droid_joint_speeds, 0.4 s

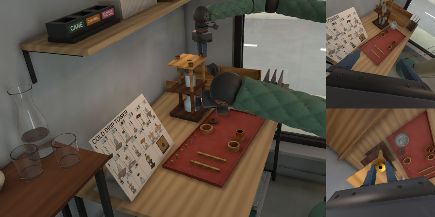R joints 96 43 -91 89 -86 92 -2, 874 -250 340, 0 0 -100, -74 67 0, 26. L joints 90 77 -81 95 134 -73 -62, 760 486 431, 17 -75 -64, -97 -22 0, 110. Torso joints 757. Camera 710 1385 927, 21 -85 -49, -98 -20 -9

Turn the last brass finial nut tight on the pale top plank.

[0.00, 0.01, -0.01, 0.02, -0.01, -0.02, 2.06, 0.91, 0.00, 0.00, 0.00, 0.00, 0.00, 0.00, 0.00, 0.00, 0.003]
